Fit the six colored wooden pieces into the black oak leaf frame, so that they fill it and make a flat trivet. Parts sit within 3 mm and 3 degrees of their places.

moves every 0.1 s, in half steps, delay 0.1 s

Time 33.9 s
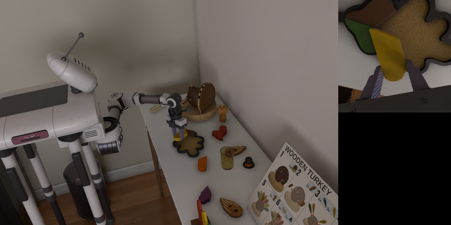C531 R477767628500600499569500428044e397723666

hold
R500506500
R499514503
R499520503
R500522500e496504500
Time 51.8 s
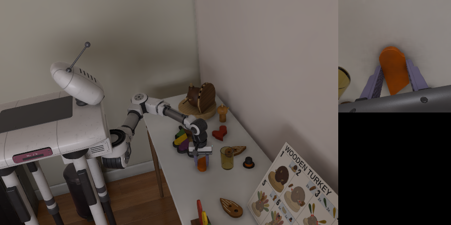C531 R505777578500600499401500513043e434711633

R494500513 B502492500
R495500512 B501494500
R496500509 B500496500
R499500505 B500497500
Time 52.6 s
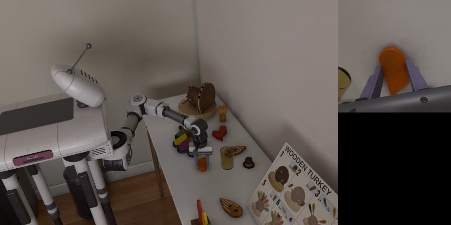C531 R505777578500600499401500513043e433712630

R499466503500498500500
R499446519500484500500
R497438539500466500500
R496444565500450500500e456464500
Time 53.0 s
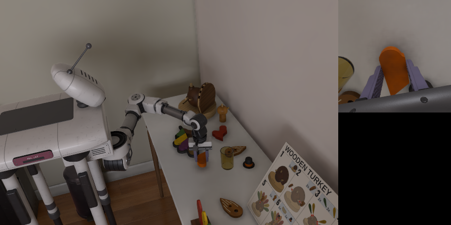C531 R505769580500600499400500506043e431709630

R493460585500442500500e448470502
R493476596501438502500e449482504
R493488599501436502500e454490504
R492496602500436500500e457492502
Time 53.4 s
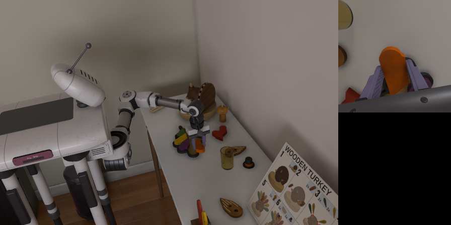C531 R503761598500600499407499464043e421703631

R492498602500438500500e462492501
R492502602500438500500e472494500
R493504599503438501500
R492512590503442501500
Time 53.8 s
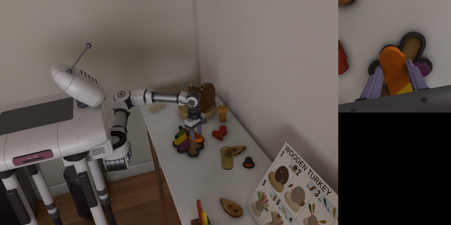C531 R501761619500600499432499427043e413702631

R492518578503450501500
R495526551500466500500
R499526526500482500500
R501518509
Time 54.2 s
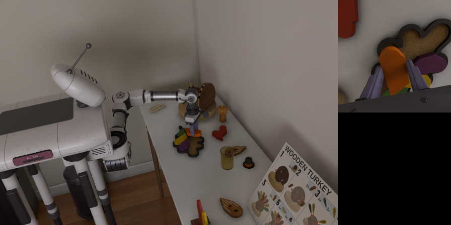C531 R500765633500600499458499409043e411704631

hold
hold
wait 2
R499506498
R499512498e497498499
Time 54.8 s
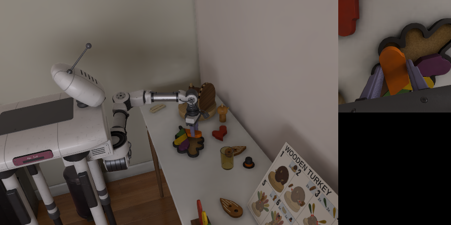C531 R500767633500600499459499409043e411705632

R499518498
R502520499
R502522499
R500522500
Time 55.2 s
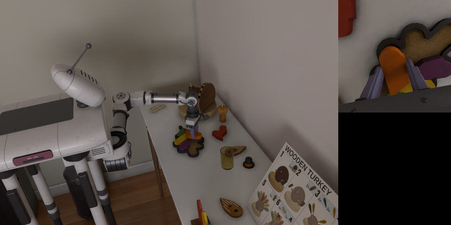C531 R500770633500600499459499409043e411706632

R499520498
R500516500
R502512499
R503508501
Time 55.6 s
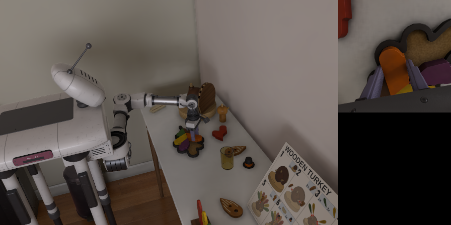C531 R500774633500600499459499409043e411708632

hold
R501504502500500500500
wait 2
R500504500500500500510
R500504500500500500508
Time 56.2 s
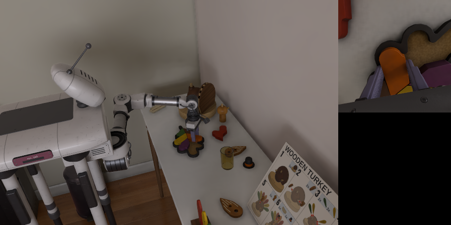C531 R500775633500600499459500409043e411709633

hold
hold
hold
hold
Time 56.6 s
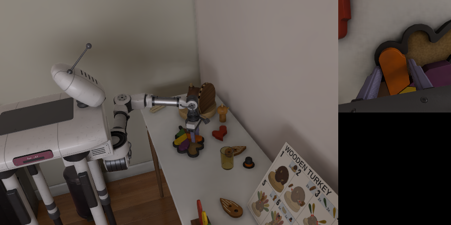C531 R500775633500600499459500409051e411709633

R501490502
R503472501
R515456505500512500512
R533448513500532500500e534482494
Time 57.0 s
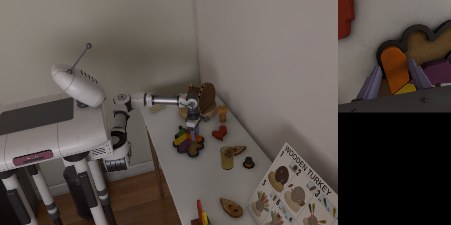C531 R501772633500600499459500409051e411708632

R557454523500552500500e556488493
R573468530501566502500
R584482533501574502500
R588492532500576500500
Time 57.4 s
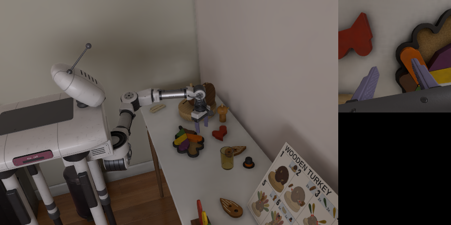C531 R513763638500600499427499432063e422706631

R589500534500574500500
R587506535500574500500e599518471
R582512534500572500500
R574520529502566499500
